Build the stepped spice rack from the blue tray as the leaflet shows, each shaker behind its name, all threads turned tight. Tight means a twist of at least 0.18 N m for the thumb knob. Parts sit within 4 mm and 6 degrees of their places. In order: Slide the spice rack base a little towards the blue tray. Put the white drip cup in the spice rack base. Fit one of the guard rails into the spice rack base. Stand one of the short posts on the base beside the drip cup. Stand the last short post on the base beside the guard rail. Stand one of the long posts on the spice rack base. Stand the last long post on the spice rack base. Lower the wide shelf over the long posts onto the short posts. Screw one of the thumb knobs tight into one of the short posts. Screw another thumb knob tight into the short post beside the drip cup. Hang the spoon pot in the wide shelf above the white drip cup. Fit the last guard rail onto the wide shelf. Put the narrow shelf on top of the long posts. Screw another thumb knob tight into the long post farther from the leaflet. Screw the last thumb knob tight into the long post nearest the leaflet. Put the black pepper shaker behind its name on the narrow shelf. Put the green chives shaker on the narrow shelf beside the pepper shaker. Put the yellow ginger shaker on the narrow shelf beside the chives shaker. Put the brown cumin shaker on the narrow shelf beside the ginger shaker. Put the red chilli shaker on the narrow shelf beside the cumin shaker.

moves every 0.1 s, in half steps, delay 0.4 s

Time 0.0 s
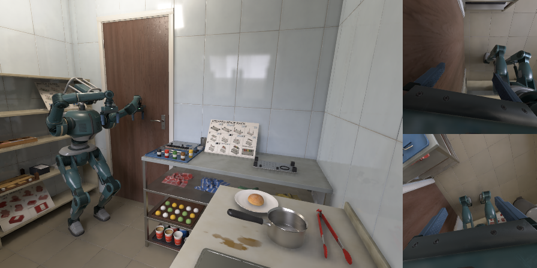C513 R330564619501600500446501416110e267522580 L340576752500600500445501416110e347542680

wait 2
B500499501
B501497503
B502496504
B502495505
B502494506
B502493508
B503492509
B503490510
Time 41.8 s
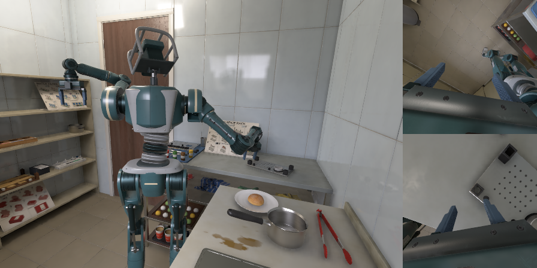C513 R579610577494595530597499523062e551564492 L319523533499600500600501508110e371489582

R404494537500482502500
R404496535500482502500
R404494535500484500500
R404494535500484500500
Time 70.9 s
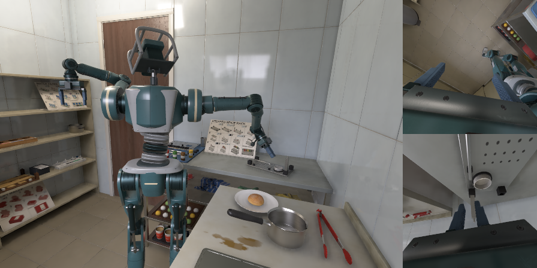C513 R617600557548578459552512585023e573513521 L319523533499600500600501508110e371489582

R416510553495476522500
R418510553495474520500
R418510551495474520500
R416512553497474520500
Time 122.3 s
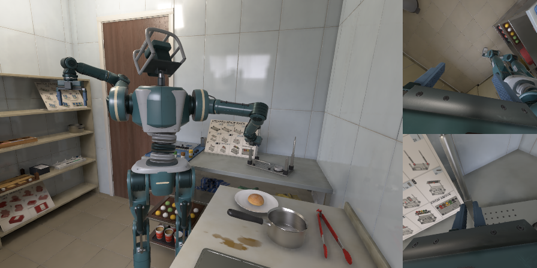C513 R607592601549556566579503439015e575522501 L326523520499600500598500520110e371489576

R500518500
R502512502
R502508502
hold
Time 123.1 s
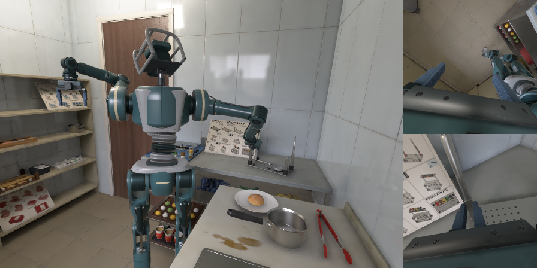C513 R607598601549557566579503439015e575526502 L326523520500600500598500520110e371489576

R502504500
R502504500
hold
hold
hold
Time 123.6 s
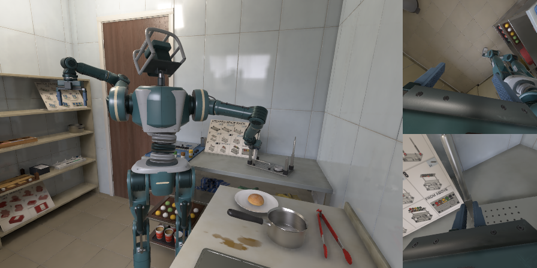C513 R607599601549557566579503439015e575527502 L326523520500600500598500520110e371489576

R500492502
R500484502
R500472500
R500460500
R500454500
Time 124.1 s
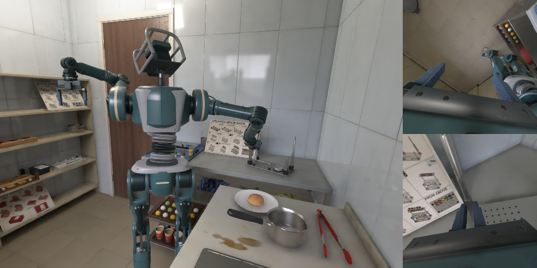C513 R607599601549557566579503439015e575527502 L326523520499600500598501520110e371489576

R500456500
R500466500
R500478500
R500488500
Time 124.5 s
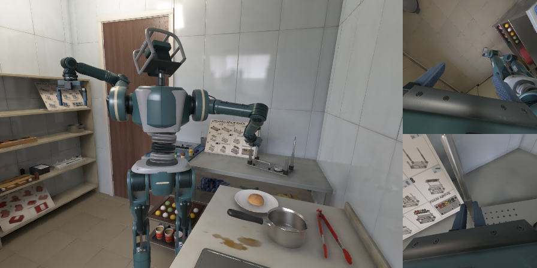C513 R607591602549557566579503439015e575521501 L326523520499600500598501520110e371489576

hold
hold
hold
R502504500505502497500
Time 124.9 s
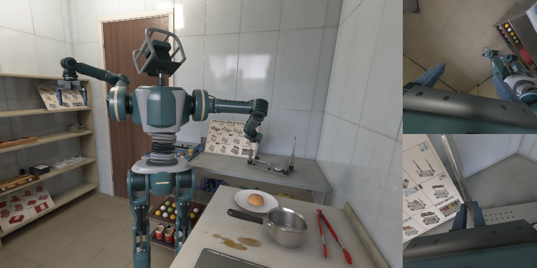C513 R607586601549557566579503439015e574517500 L326523520499600500598501520110e371489576

R504508503507504493500
R505514505510506489500
R505516507514508488500
R503514505514506488500
R502510502509504491500
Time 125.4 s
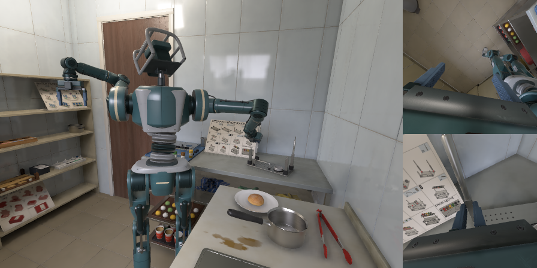C513 R607586602551554567579503438015e574521499 L326523521499600500598500520110e371489576

hold
hold
hold
R500502500
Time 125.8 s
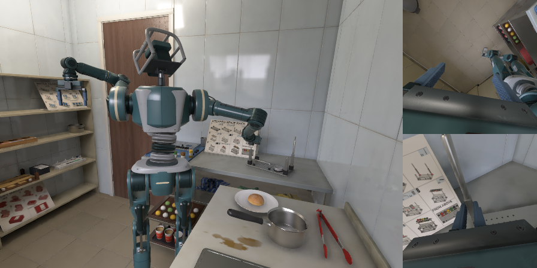C513 R608589603558544569576501435015e572532497 L326523521499600500598500520110e371489576

R500506500
R500512500
R498518500498500500500
R498518498
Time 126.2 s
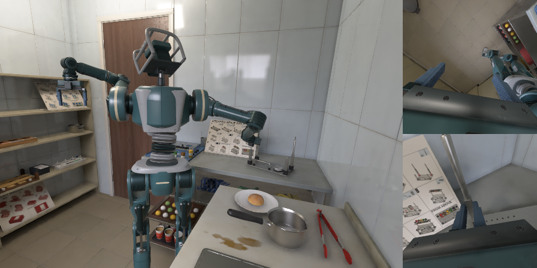C513 R608590603559543569575501434015e572533497 L326523520499600500598500520110e371489576

R500514500
R500510500
R500506500
hold
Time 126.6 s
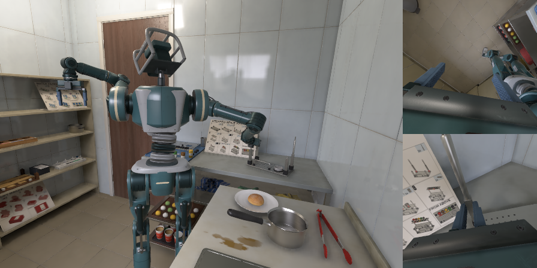C513 R608593603559543568576501434015e572535498 L326523521499600500598501520110e371489576

hold
R500504498
R500502498
R500498500
R502494500
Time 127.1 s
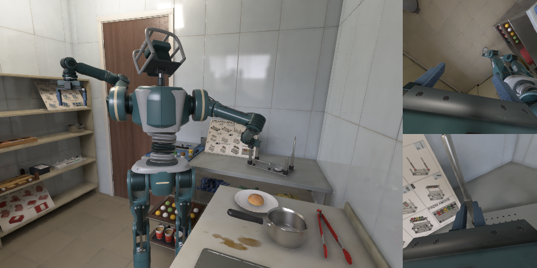C513 R608594603559543569576501434015e571536498 L326523520500600500598500520110e371489576

R502496500500500498500
R502500500
R502506500
R500508502
R500506502
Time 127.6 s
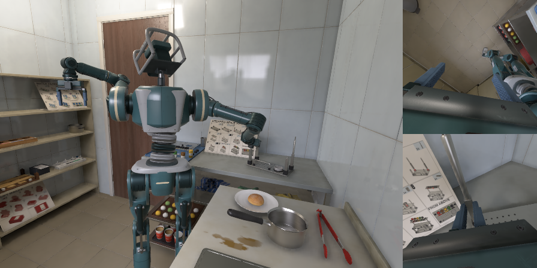C513 R608593603559543568576500435015e571535498 L326523521499600500598501520110e371489576

R500506498
hold
hold
hold
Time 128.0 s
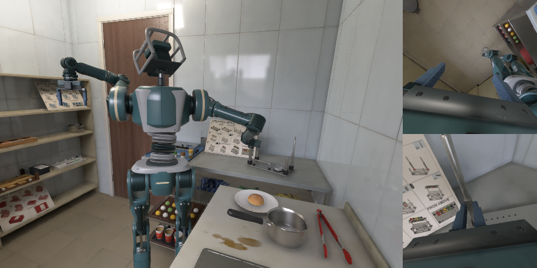C513 R609595603559542569576500434015e571537499 L326523521499600500598501520110e371489576

R498502500495500503500
R498506500493500507500
R498510498486500510500
R498514498482500514500
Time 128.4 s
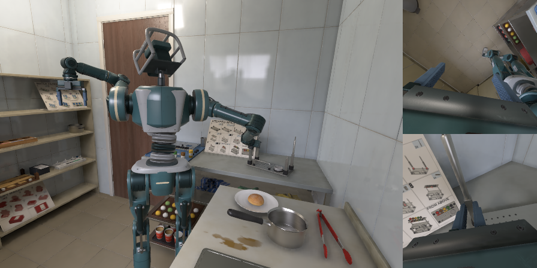C513 R609595603559542569576501435015e571537498 L326523521499600500598501520110e371489576

R498516498482500516500
R498518498484500514500
R498516498486500512500
R498514498489500509500
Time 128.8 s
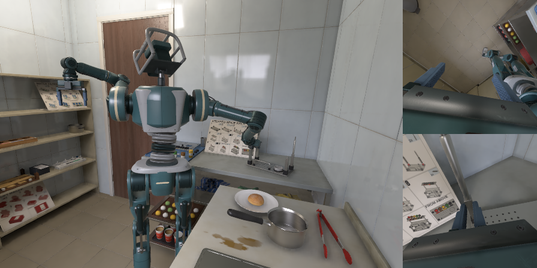C513 R609597603556552565576500435015e574530502 L326523521499600500598501520110e371489576

R498508500
R500504500498502502500
R500504498
hold
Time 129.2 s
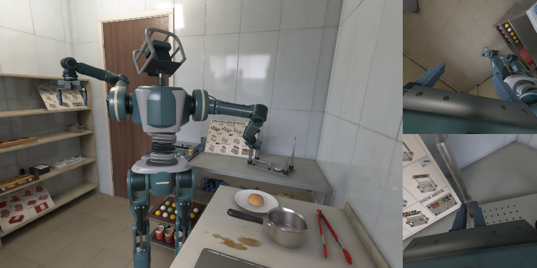C513 R608601603551563559576500435015e577524508 L326523521499600500598501520110e371489576

hold
R500504500498500502510
R500504500498500502509
hold
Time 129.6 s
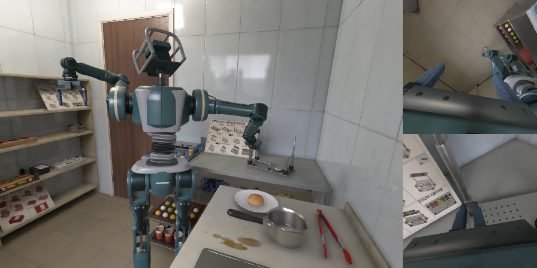C513 R608601603551563559575501434015e577524508 L326523520500600500598500520110e371489576

hold
R498496498
R495490493
R490478486
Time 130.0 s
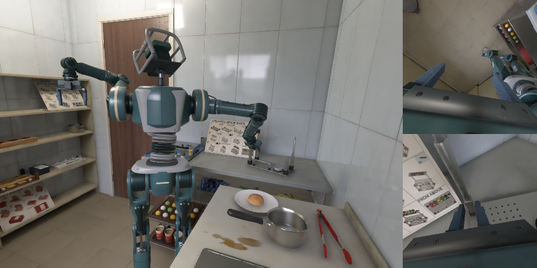C513 R608601603550564558575501434024e577523509 L326523521499600500598501520110e371489576

R482464481
R484448482
R488430486
R493412493
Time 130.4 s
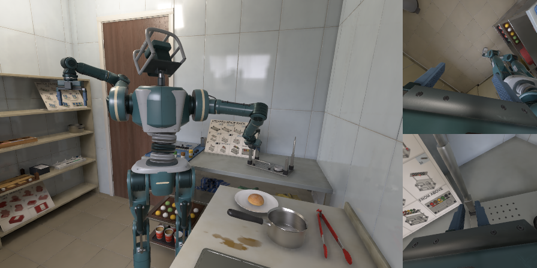C513 R607599601550564558575501434024e577522507 L326523521499600500598501520110e371489576

R499400496
R500396500
R500398500
R500414502
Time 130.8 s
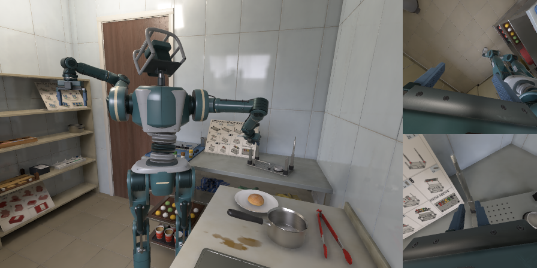C513 R604584598550564558575501434024e574513500 L326523520499600500598501520110e371489576

R500440502
R502466502
R502486500
hold
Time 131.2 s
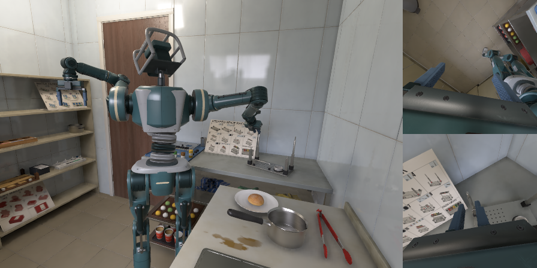C513 R604563598550564558575500434024e570499497 L326523520499600500598501520110e371489576

hold
B500500501
B501503510
B504508527
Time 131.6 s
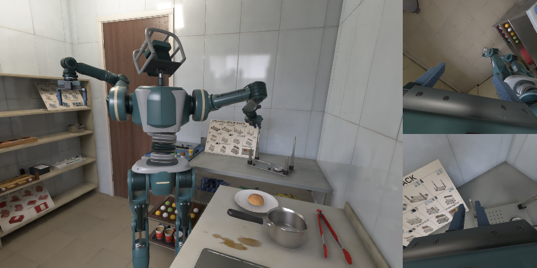C513 R604558598550564558575500434024e569496496 L326523520499600500598501520110e371489576

B506513545
B508516556
B508517559
B507516555
B505512543
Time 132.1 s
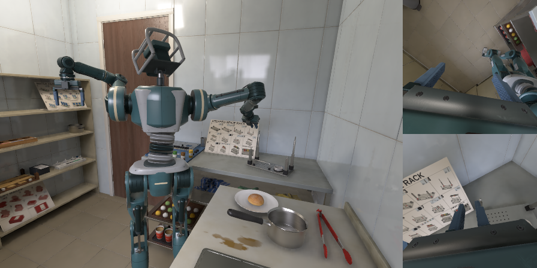C513 R590559613544564563581501442024e566496506 L321523510499600500596501530110e363489571

B503507525
hold
hold
hold
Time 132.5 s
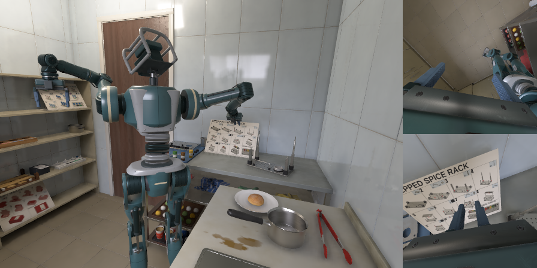C513 R568558633536564569589500454024e558497526 L315523493500600500591500542110e347489558

hold
hold
hold
hold
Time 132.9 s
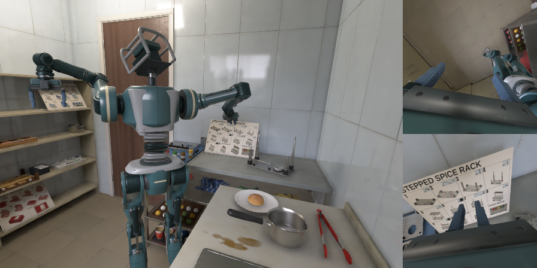C513 R566559635535564569589500455024e557497527 L315522492499600500590501544110e346489557

R491504505498500502497
R478508513495502503497
R456518524491502507500
R439526534486504512500
R428530543484504514500
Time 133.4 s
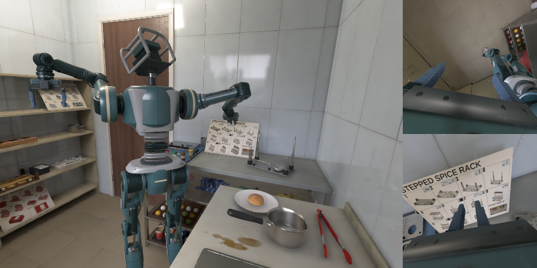C513 R566559635535564569589501455024e557496528 L315523491499600500590501544110e346489557

R423532546482506514500
R421532546482506514500
R421532546484506514500
R421530546484506514500
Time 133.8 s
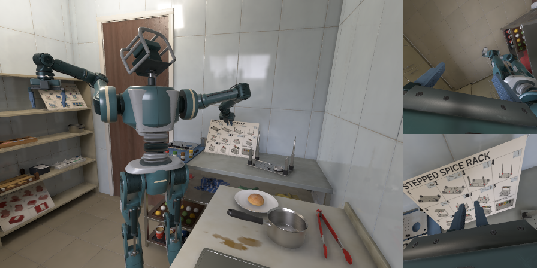C513 R555563641531571563588503453021e559499541 L315523491499600500590500544110e346489557

R421530546482506514500
R421532546482506514500
R419532544482506512500
R419530544482506512500
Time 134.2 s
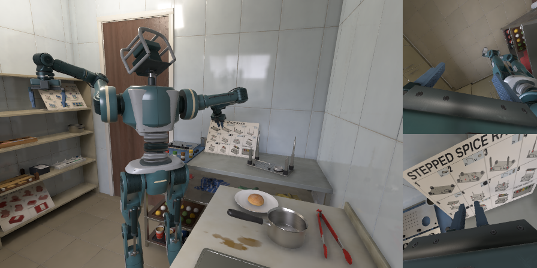C513 R538570651526582552586506449021e559507561 L315523491500600500590500544110e346489557

R421530546482506512500
R423536544482506512500
R426542542484506512500
R428548541484506512500e439536566
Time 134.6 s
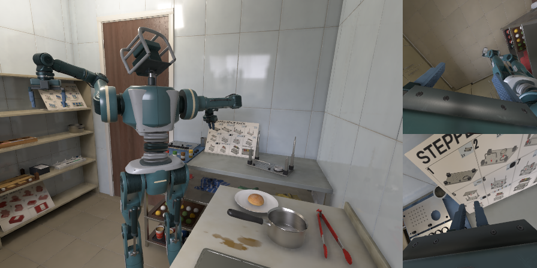C513 R521576661519590539583507444021e552518581 L315523491500600500590500544110e346489557

R430556539485504510500
R432562537487504508500
R435566536487506508500
R434564538485506510500
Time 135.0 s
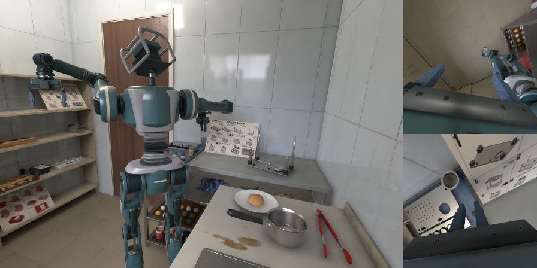C513 R504585670512596526579507439021e540528597 L315523491500600500590500544110e346489557

R434564538485506510500
R437560536487506508500
R443554533489504507500
R458538525491502505500
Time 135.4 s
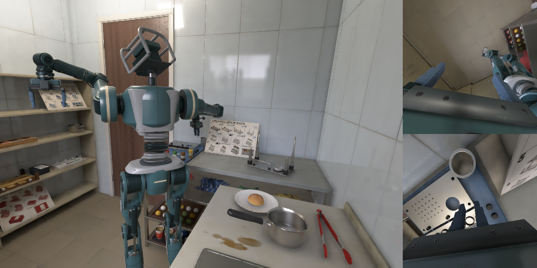C513 R490598678506599513576504435021e523536608 L315523491499600500590500544110e346489557

R476524515495502503500
R491510507
hold
R502500502500500500500
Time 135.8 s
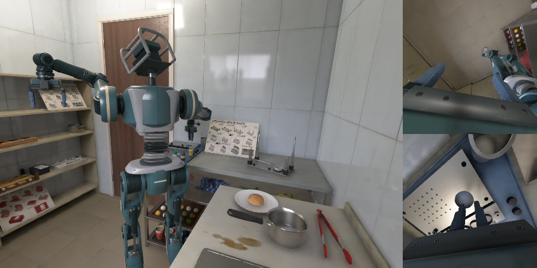C513 R476611685500600502574502432021e502542616 L315523491499600500590501544110e346489557

hold
hold
R500506500
R502514498
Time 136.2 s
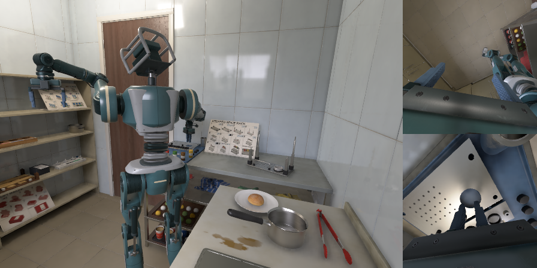C513 R474613687499600501573502432021e498542616 L315523491499600500590501544110e346489557

R502524498
R502530500
R502532500
R502528500
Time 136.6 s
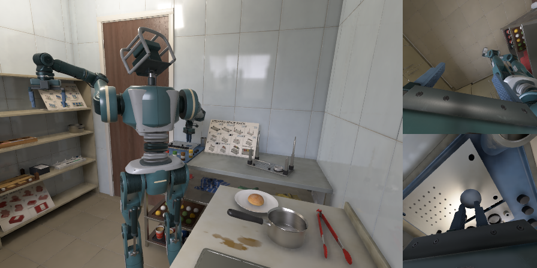C513 R474614687499600501573502432021e497543616 L315523491499600500590500544110e346489557

R500518500
R498510500
hold
hold
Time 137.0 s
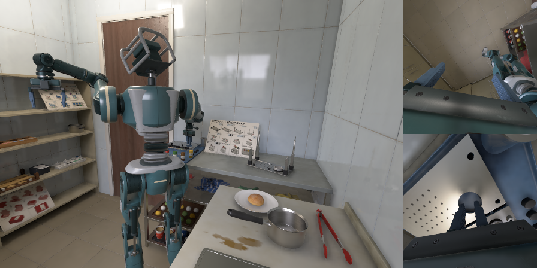C513 R475620687499600501573501432021e493545616 L315523491499600500590501544110e346489557

hold
R502502500502500500525
hold
R500502500
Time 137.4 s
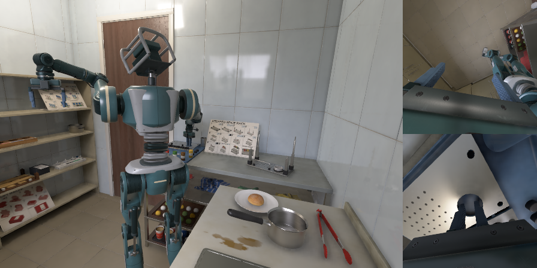C513 R475622686499600501573502432021e492546616 L315523491499600500590500544110e346489557

hold
hold
hold
hold
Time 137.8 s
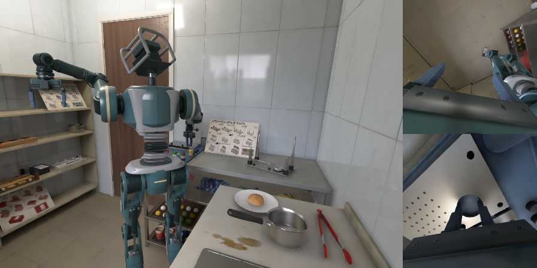C513 R475622687499600502573502432037e493546616 L315523491499600500590501544110e346489557

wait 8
R500494500
R500482500
R502460502
R500438500
R498420498
R497414490e552462501
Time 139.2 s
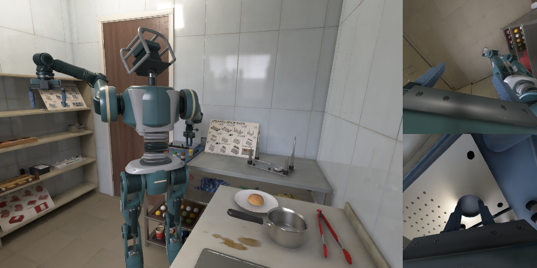C513 R475622686499600501573502432038e494546616 L315523492500600500590501544110e346489557

R492424471500502502500
R487440446500504502500
R486456425500506500500
R490466412500508500500
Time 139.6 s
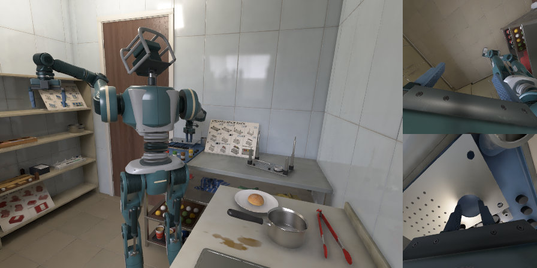C513 R475608686499600501573502432038e504540616 L315523492499600500590501544110e346489557

R497472407500508502500
R504472408500506502500
R514472411500506502500
R522472412500506502500
